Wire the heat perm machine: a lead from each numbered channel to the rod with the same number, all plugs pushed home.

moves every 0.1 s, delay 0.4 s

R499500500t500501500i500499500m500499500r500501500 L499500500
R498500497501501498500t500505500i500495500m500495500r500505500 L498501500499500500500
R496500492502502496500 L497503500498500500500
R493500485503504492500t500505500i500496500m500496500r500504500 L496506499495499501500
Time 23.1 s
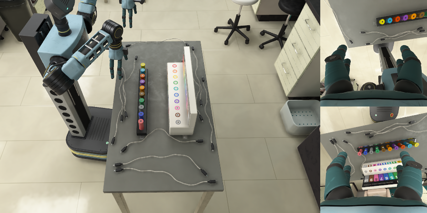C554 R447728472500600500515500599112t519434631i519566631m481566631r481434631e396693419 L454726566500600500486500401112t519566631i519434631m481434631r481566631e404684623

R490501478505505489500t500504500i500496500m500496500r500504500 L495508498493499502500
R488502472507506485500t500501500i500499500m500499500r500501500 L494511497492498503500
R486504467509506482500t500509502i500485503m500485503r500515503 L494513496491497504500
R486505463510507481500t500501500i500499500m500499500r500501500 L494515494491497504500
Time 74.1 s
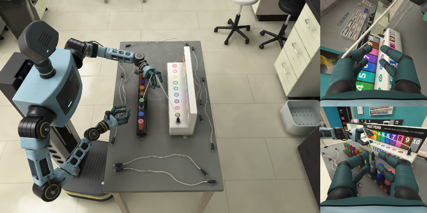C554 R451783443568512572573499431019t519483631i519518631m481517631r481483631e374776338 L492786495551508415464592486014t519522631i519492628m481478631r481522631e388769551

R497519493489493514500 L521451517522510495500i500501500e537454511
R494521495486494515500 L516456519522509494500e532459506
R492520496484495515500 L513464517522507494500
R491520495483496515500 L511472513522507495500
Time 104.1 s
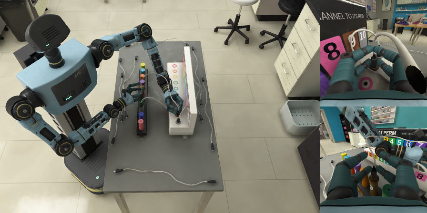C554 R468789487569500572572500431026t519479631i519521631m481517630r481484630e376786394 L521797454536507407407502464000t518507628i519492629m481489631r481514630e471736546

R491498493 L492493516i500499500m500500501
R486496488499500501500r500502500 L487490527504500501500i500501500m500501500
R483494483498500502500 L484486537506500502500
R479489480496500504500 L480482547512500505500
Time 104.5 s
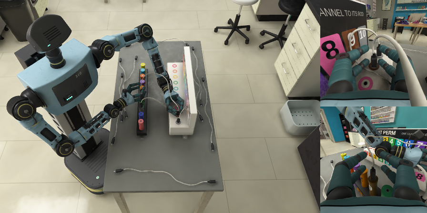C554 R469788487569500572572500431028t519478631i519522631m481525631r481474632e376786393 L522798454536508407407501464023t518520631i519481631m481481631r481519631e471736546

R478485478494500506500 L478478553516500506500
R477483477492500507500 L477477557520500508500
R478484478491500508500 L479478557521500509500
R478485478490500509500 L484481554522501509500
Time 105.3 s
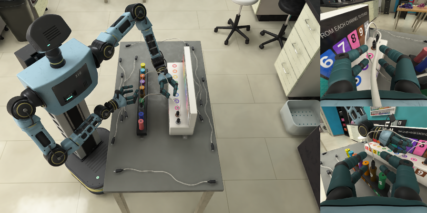C554 R458782476569512571572500430028t519478631i519522631m481522631r481478631e371782379 L512789480535533412407501463023t518520631i519480631m481480631r481520631e462704551

R488474462479493507500 L496491528504504501500
R491471459477492505500 L493491525498506499500
R492469458476492504500 L490489524495507498500
R493466457476493503500 L487487526493508498500
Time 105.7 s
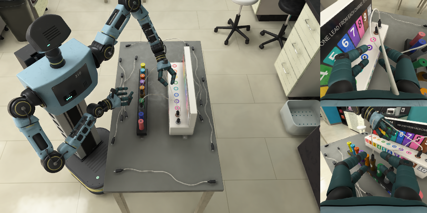C554 R452777468566529569573499431028t519478631i519522631m481522631r481478631e374774367 L510784496530556422406501465023t518520631i519480631m481480631r481520631e457686544

R494464455476493503500 L485484527491509498500
R495463451475493502500 L484482529490510498500
R497463447476492501500 L482485523490510499500
R499465439478491501500 L483488513491510499500
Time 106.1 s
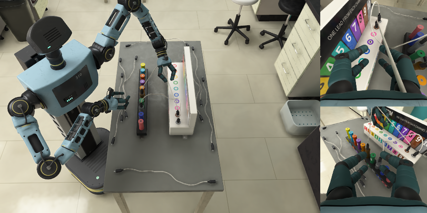C554 R449769453558550564578488438028t519478631i519522631m481522631r481478631e380752353 L509783501526559424405502469023t518520631i519480631m481480631r481520631e457683542

R499468433480490501500 L482488508492509499500
R497471432481489501500 L480487507492508498500
R494474434482488500500 L477487508492508498500
R492479435484486500500 L476488508492508499500
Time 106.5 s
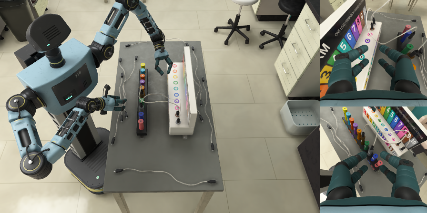C554 R447758439552567552583474450028t519478631i519522631m481522631r481478631e378731345 L503778511521552417403503477023t518520631i519480631m481480631r481520631e455683543

R491484436485485501500 L475489505492508500500
R492489439488486501500 L476491501492507500500
R493493445490487501500e480495497 L478493498493506500500
R494497456492490501500e485496498 L482494497494505500500
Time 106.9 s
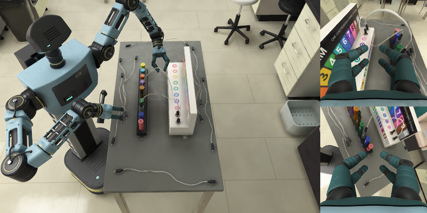C554 R446749416546578542588466467028t519478631i519522631m481522631r481478631e367722340 L498774513514544411401503486023t518520631i519480631m481480631r481520631e455684544

R495498467494492500500 L486496498495504500500
R497499480 L491497499
R498499490498498500500 L495498500498502500500
R499500496
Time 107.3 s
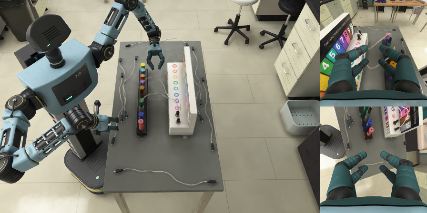C554 R443745396539584536592463486028t519478631i519522631m481522631r481478631e358721339 L490770514506536407400502494023t518520631i519480631m481480631r481520631e454684545

hold
hold
hold
hold
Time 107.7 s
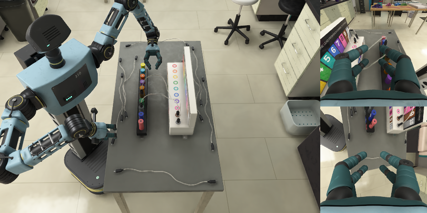C554 R442745388536586535593463495028t519478631i519522631m481522631r481478631e355720338 L486769513503532405400502497023t518520631i519480631m481480631r481520631e454685545

hold
R497499501
hold
hold
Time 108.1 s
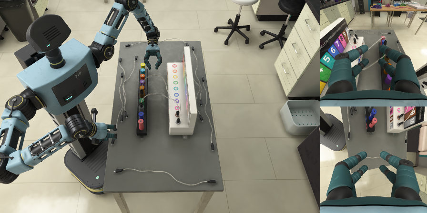C554 R442745387536587534593463495028t519478631i519522631m481522631r481478631e355720338 L486769514502531405400501498023t518520631i519480631m481480631r481520631e454685546

hold
hold
B500500501
B503500507
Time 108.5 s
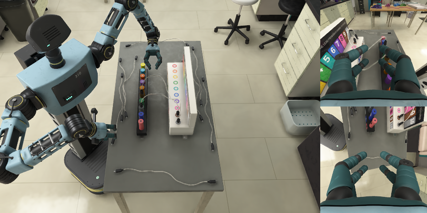C554 R442745387536587534593463495028t519478631i519522631m481522631r481478631e355720338 L486769514502531405400501498023t518520631i519480631m481480631r481520631e454685546

B508501520
B514503534
B519504547
B523505558
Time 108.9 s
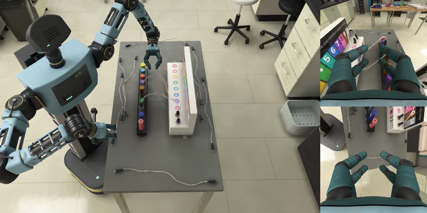C554 R442745388536587534593463495028t519478631i519522631m481522631r481478631e355720338 L486769514503531405400501498023t518520631i519480631m481480631r481520631e454685546

B526506566
L499500500 B528507572
B528507574
B528506574
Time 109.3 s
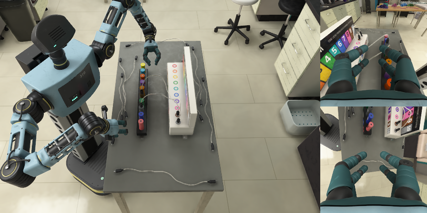C554 R456745393532587538593463506028t519478631i519522631m481522631r481478631e372720335 L486769523513532406401502486023t518520631i519480631m481480631r481520631e451685550

B527506570
B525506564
B521505555
B517503544
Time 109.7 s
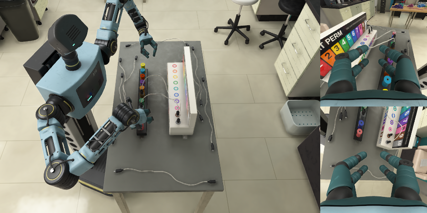C554 R480745408523587544590463525028t519478631i519522631m481522631r481478631e409720333 L482769541533532411406501465023t518520631i519480631m481480631r481520631e442685560

B512502531
B507501517
B506500509
B514499514
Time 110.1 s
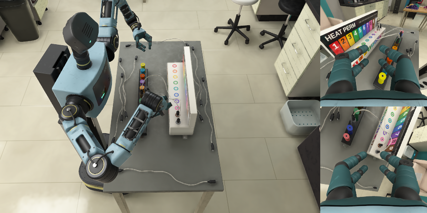C554 R498745424514587548583463541028t519478631i519522631m481522631r481478631e444720338 L475769556549532419414501449023t518520631i519480631m481480631r481520631e432685567

B527499527
B538499538
B541499540
B535499534
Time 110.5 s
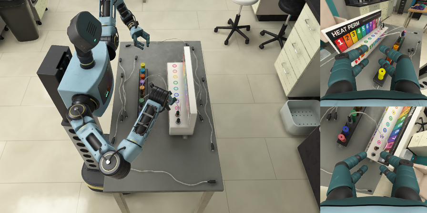C554 R503745429512587548581463546028t519478631i519522631m481522631r481478631e455720341 L473769559553531421417502444023t518520631i519480631m481480631r481520631e428685569

B522499522
hold
hold
hold
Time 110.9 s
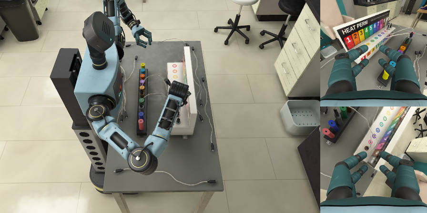C554 R522746438506587549576464554028t519478631i519522631m481522631r481478631e481720345 L478769564561532428423501436023t518520631i519480631m481480631r481520631e431685569

hold
hold
hold
hold
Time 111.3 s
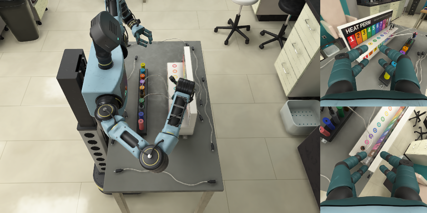C554 R524745440506587550574463556028t519478631i519522631m481522631r481478631e490720346 L477769565563531429425502434023t518520631i519480631m481480631r481520631e432685569

hold
R501500492499498499500 L495498495499501499500
R509503484497496498500 L495498491498502498500
R517507473496493497500 L493497485496504497500
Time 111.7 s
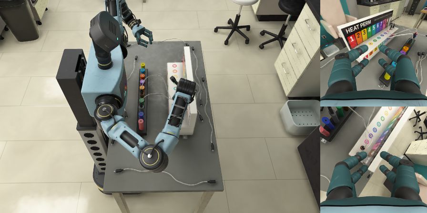C554 R525745440505587550574464556028t519478631i519522631m481522631r481478631e490720347 L478769565563532429425501434023t518520631i519480631m481480631r481520631e432685569

R522509465494490497500 L491496480494505497500
R526513456492488496500 L487495473492506496500
R529518451491486495500 L485495468491507495500
R532524448490486495500 L485496464490508494500
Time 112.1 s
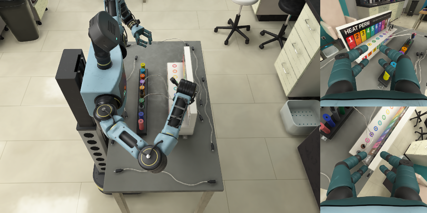C554 R526746438505587548572463559028t519478631i519522631m481522631r481478631e490720346 L477769564562530428424501435023t518520631i519480631m481480631r481520631e432685569

R533528447489486495500 L485497461490508494500
R532532447489486496500 L486498458489508494500
R531535447489486496500e500503499 L486499457489508494500
R529537449489486496500 L486501455489507494500
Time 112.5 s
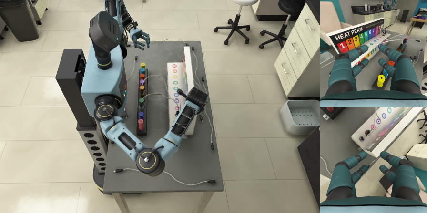C554 R535750423503591542562466571028t519478631i519522631m481522631r481478631e488722344 L473767555559520422420500440023t518520631i519480631m481480631r481520631e432686569

R528539449489486496500 L485502454489507494500
R527541451489485496500 L485504452489507494500
R527543452490485496500 L485505451489507495500
R526545453490485496500 L485506450490507495500
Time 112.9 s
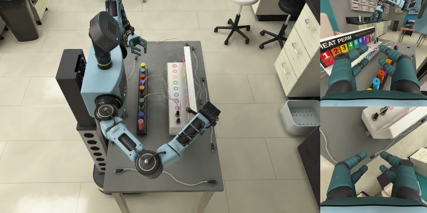C554 R546761406501595531548472583028t519478631i519522631m481522631r481478631e486725343 L469767542553506415415498447023t518520631i519480631m481480631r481520631e432689571

R524546454490485496500 L484507449490507495500
R523548455490484495500 L484509448490507495500
R521550456490484495500 L484511448489507495500
R519551458490484495500 L485514449489507495500
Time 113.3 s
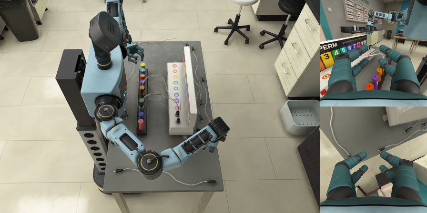C554 R556775390500598521532480593028t519478631i519522631m481522631r481478631e487727344 L464768526546492412411497454023t518520631i519480631m481480631r481520631e432695575

R517552462490485496500 L486516451489507495500
R512549468491487496500e507513510 L489515458491507495500
R506546476492489497500 L491513467493506496500
R501538484 L494509479
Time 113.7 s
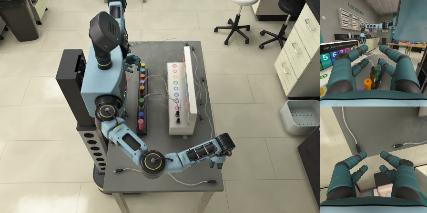C554 R563791375501599511514489598028t519478631i519522631m481522631r481478631e489731346 L459771509539478411408497460023t518520631i519480631m481480631r481520631e434707579

R497530491497496498500 L496506488
R496518496
L498501498
hold
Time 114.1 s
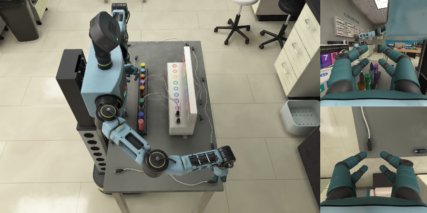C554 R567807365503600502499498600028t519478631i519522631m481522631r481478631e491736349 L455775496532467411406498467023t518520631i519480631m481480631r481520631e437725581

hold
L499500500
hold
hold
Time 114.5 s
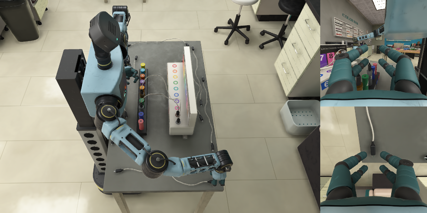C554 R567813363505600501497499600028t519478631i519522631m481522631r481478631e491739350 L455776494531466411405499468023t518520631i519480631m481480631r481520631e438729581

hold
L499501501
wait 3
R494506500500499500500
R488514499
R482523498500498500500
R479528498
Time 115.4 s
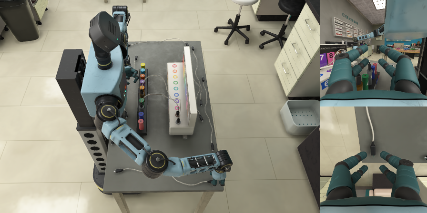C554 R567813363505600501497500600028t519478631i519522631m481522631r481478631e491739349 L455776494531466411405499468023t518520631i519480631m481480631r481520631e438729581

R481527498
R486523499
R492514499
R496507500
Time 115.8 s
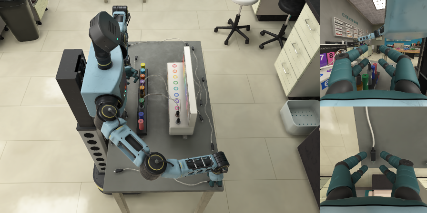C554 R563818363505600500496500600028t519478631i519522631m481522631r481478631e489740348 L455776494531466411405499468023t518520631i519480631m481480631r481520631e438729581

R498502500
hold
hold
Rt500505500i500495500m500495500r500505500 Lt500502500i500498500m500498500r500502500
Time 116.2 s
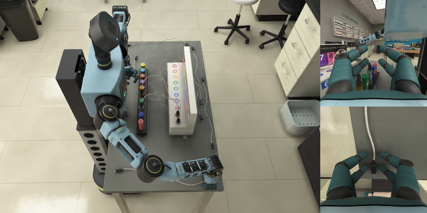C554 R559825362505600501495500600028t519478631i519522631m481522631r481478631e486743346 L455776494531466411405499468023t518520631i519480631m481480631r481520631e438729581

hold
Rm500495500r500505500 L499500499i500498500m500498500
Rt500505500i500495500m500495500r500505500
Rt500505500i500495500m500495500r500505500
Ri500495500m500495500r500505500
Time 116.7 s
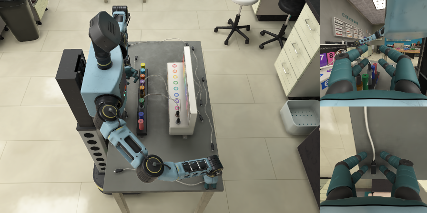C554 R559825363505600501495500600025t518480631i519520631m481520631r481480631e486743346 L454776494531466411405499468024t518520632i519480631m481480631r481520631e438729581

Rt500505500i500495500m500495500r500505500
Rt500504500i500495500m500500499r500501500
Rt500509496i500485494m500484493r500516493
Rt500517490i500472483m500470482r500530482
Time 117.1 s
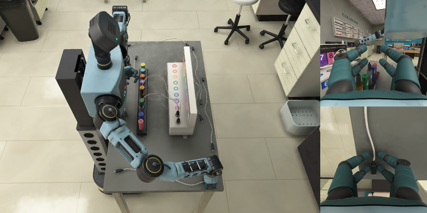C554 R559825363504600501495500600014t518485631i519515631m481515631r481485631e486743346 L454776494531466411405499468027t518522632i519478631m481478631r481522631e438729581

Rt500522487i500467477m500463476r500538475
Rt500516492i500476485m500469483r500531482
Rt500520489i500471480m500465478r500536477 L499500500
Ri500470479m500464476r500536476
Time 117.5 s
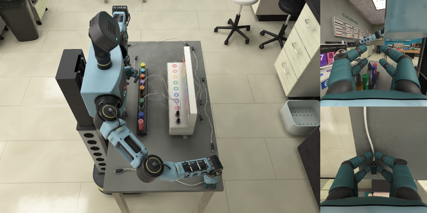C554 R559825363504600501495500600000t518492629i519508630m481513631r481487631e486743346 L454776494531466411405499468027t518522632i519478631m481478631r481522631e438729581

Rm500464477
Ri500471480r500536477
Rm500465477
hold
R499495500
R497487500r500535477
R495476500t500519489m500465478 L499499500500500499500
R491465501500499500500 L497500499500500498500
R488461502i500472481e489481485 L492500497501500494500
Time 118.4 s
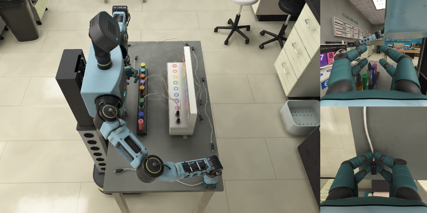C554 R559825362505600501495500600000t519492629i519507629m481512630r481488631e486743346 L455777494531466411405499468027t518522632i519478631m481478631r481522631e438729581

R487465503500498500500 L484501493502501487500
R488474505501498500500 L478502491503501481500
R489483506501498499500r500535478 L474503489503501478500
R489489509501498499500 L473503488503501476500
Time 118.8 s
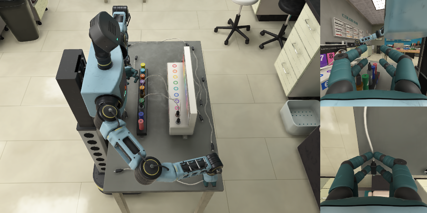C554 R557817363505600500495500600000t519492629i519507629m481512631r481488631e484740344 L454776494530466411405500468027t518522632i519478631m481478631r481522631e438729581

R488492510501498499500m500466478 L472503488503501476500
R488494513501497499500 L472503487502501475500
R488496514502497500500 L473503487502501475500
R489497516502497500500t500519490 L476503487502502475500
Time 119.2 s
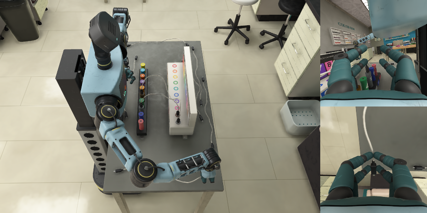C554 R553809364506600501493499600000t519492629i519507629m481512631r481488631e480736339 L447777491522463410407520469027t518522632i519478631m481478631r481522631e438732581

R489498517 L478504487501503476500
R490498518501498499500 L481504487501504476500
R490498518501498499500 L483504486500504476500
R492498518501498499500m500466479 L486504486500505476500
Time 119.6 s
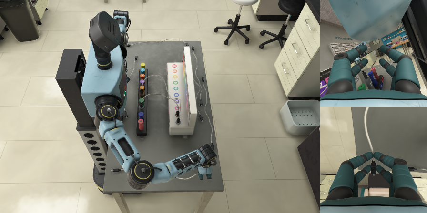C554 R550807368507600502490498599000t519492629i519507629m481512631r481487631e478735337 L438778487511460409416546470027t518522632i519478631m481478631r481522631e438737580

R493498518502498499500i500472482r500534479 L489504486500506476500
R495499518502498498500t500518490m500467479 L493504486499507476500
R496499518502498498500i500473482 L496505486499507476500
R497499517 L498505487499507478500
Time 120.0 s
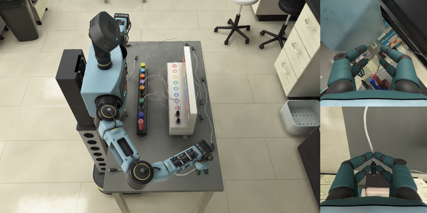C554 R547807374508600504487497599000t519492629i519507629m481512631r481487631e477735337 L432779482496460409431567473027t518522632i519478631m481478631r481522631e438741579

R498498515501498499500 L500505489499506481500e510509497
R499498512 L501505491500505484500
R500499510501499499500 L502504493500504487500
R500499507 L501502495500503491500
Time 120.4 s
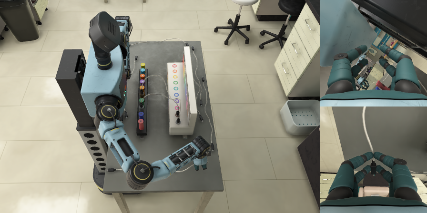C554 R546807380510599506485496599000t519492629i519507629m481512631r481487631e477735337 L429781477479462410450583477027t518522632i519478631m481478631r481522631e440745578

L500501497
Rm500467480
hold
hold
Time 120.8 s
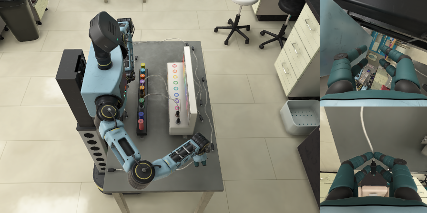C554 R546806384510599507484495599000t519492629i519507629m481512631r481487631e478736338 L430783474467466412464591478027t518522632i519478631m481478631r481522631e442747577

B497500500
B489498498
B476497496
Rr500533480 B464495495
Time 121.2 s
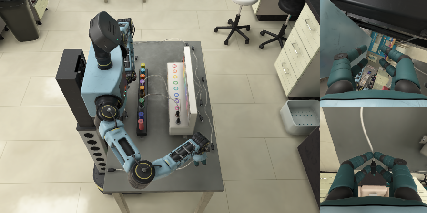C554 R546806385511599507484495598000t519492629i519507629m481512631r481487631e478736338 L430783474465467412466592479027t518522632i519478631m481478631r481522631e443748577

R494497499i500473483 B453494493
B445492492
B439492491
B437492491
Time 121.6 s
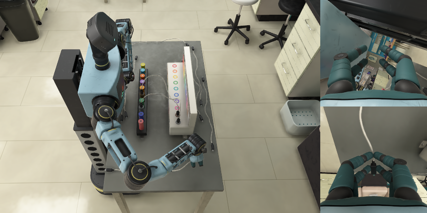C554 R539807383510599507484495599000t519492629i519507629m481512631r481487631e473736337 L424783473465467412466592479027t518522632i519478631m481478631r481522631e439748576

B437492490
Rt500517491m500468480 B439492491
L500500500 B443492492
B451493493
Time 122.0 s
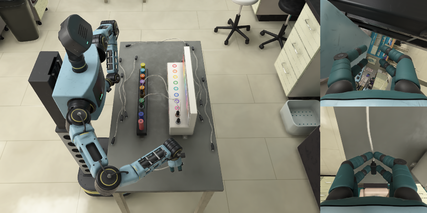C554 R512806377511599507487495599000t519492629i519507629m481512631r481487631e447736332 L399783469463467413466592480027t518522632i519478631m481478631r481522631e419748572

Ri500474483 B461495494
B472496495
B484498497
B496497496
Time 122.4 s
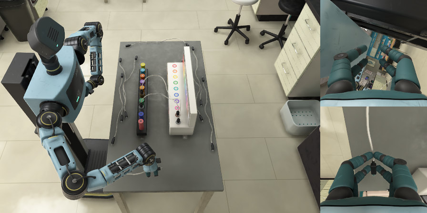C554 R484806371511599506489495599000t519492629i519507629m481512631r481487631e418736328 L374783466460467414465592481027t518522632i519478631m481478631r481522631e396748569

B505492484
B511483466
B515475450
B517469441
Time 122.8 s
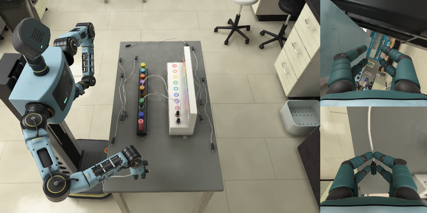C554 R472806368511599506491495599000t519492629i519507629m481512631r481487631e403736326 L363783465459467415465592481027t518522632i519478631m481478631r481522631e385748567

B517468438
B515470442
B513476453
B508485470
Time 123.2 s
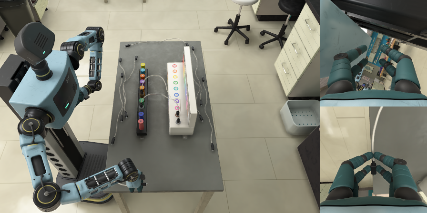C554 R468806348511599505502495600000t519492629i519507629m481512631r481487631e396736316 L371783456450467420463592485027t518522632i519478631m481478631r481522631e399748557

B503494488
hold
hold
hold
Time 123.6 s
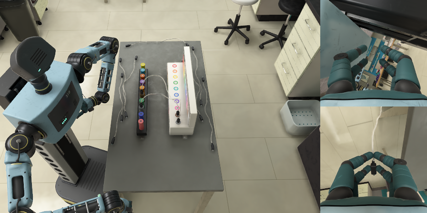C554 R456807317512599504518494598000t519492629i519507629m481512631r481487631e379736298 L377783440438467429461592492027t518522632i519478631m481478631r481522631e423748535

hold
hold
hold
hold
